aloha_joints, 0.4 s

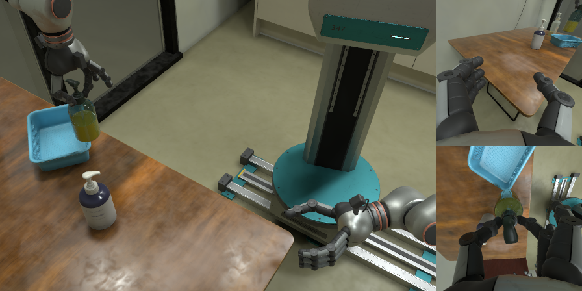R joints 121 70 -125 60 -78 91 5, 540 -641 241, 0 1 -100, -95 30 0, 21, tips 0 -20 144, 23 77 145, 0 19 146, -23 77 145. L joints 86 17 -122 68 -113 -26 -63, 681 -82 113, 43 -89 -17, -90 -44 0, 90, tips 0 55 145, 23 -52 147, 0 -53 146, -23 -53 146. Torso joints 604. Base. Camera 1183 -106 871, -67 -20 -72, -29 96 0
[1.494, 0.291, -2.132, 1.195, -1.976, -0.451, -1.097, 0.71, 0.000, 0.055, 0.145, 0.023, -0.052, 0.147, 0.000, -0.053, 0.146, -0.023, -0.053, 0.146, 2.109, 1.219, -2.174, 1.045, -1.357, 1.581, 0.079, 0.17, 0.000, -0.020, 0.144, 0.023, 0.077, 0.145, 0.000, 0.019, 0.146, -0.023, 0.077, 0.145, 0.604, 0.000, 0.000, 0.000]

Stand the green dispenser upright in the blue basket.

[1.495, 0.292, -2.132, 1.198, -1.975, -0.450, -1.098, 0.71, 0.000, 0.055, 0.145, 0.023, -0.053, 0.147, 0.000, -0.054, 0.147, -0.023, -0.053, 0.147, 2.071, 1.241, -2.167, 0.780, -1.371, 1.597, -0.091, 0.05, 0.000, 0.004, 0.133, 0.023, 0.078, 0.145, 0.000, -0.019, 0.125, -0.023, 0.078, 0.145, 0.603, 0.000, 0.000, 0.000]
